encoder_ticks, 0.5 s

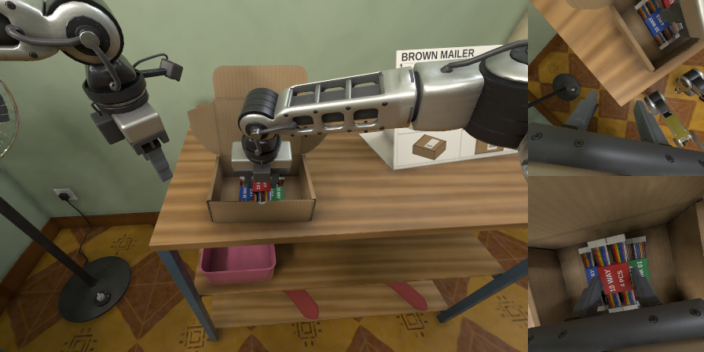R joints 98 11 -107 87 -98 71 78, 503 4 49, 29 1 -96, 2 -100 0, 45. L joints 125 45 -117 110 -75 77 10, 436 188 161, 14 0 -99, -75 -66 -11, 56. Torso joints 331. Base. Head 0 42. Camera 124 0 411, 74 0 -67, 0 -100 0
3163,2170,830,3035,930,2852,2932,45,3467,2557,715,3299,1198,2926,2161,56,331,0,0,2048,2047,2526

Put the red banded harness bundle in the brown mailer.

3140,2166,816,3030,906,2831,2942,60,3467,2557,716,3299,1198,2926,2161,56,331,0,0,2048,2046,2526
